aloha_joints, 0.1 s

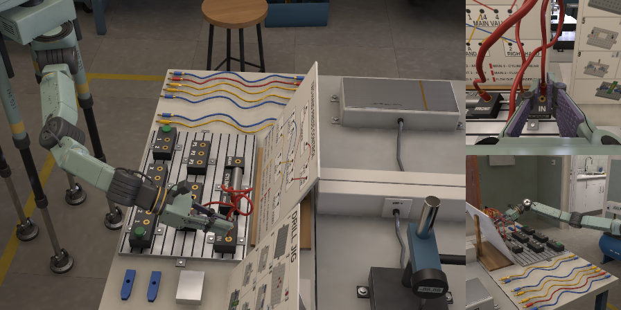R joints 42 83 -54 42 -77 58 -48, 1040 -167 105, 75 51 -42, 57 -82 0, 12. Torso joints 575. Base. Camera 1672 -865 1199, -48 56 -68, 77 64 -2
[0.731, 1.447, -0.948, 0.731, -1.346, 1.018, -0.844, 0.10, 0.575, 0.000, 0.000, 0.000]

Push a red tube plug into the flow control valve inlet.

[0.727, 1.448, -0.950, 0.730, -1.347, 1.018, -0.842, 0.00, 0.575, 0.000, 0.000, 0.000]
